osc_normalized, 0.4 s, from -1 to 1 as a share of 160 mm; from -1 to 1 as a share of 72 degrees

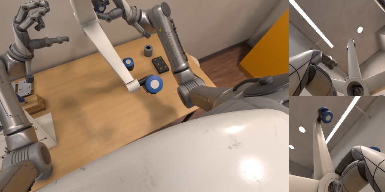R 590 -66 475, 0 100 0, 17 0 98, 11, tips 16 35 132, 21 59 132, 10 65 133, -11 46 60. L 598 45 445, 1 -100 2, 8 -2 -100, 104, tips 9 10 133, 26 -113 135, 7 -112 135, -11 -43 71. Base. Camera 116 -28 733, 42 -21 -88, -44 -90 0

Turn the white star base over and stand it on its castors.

[0.001, -0.004, -0.002, 0.000, 0.000, 0.000, 1.00, 0.000, 0.000, 0.000, 0.000, 0.000, 0.000, 0.000, 0.000, 0.000, 0.000, 0.000, 0.000, 0.012, -0.319, -0.025, -0.061, -0.041, 0.020, -1.00, 0.000, 0.000, 0.000, 0.000, 0.000, 0.000, 0.000, 0.000, 0.000, 0.000, 0.000, 0.000, 0.000, 0.000, 0.000]
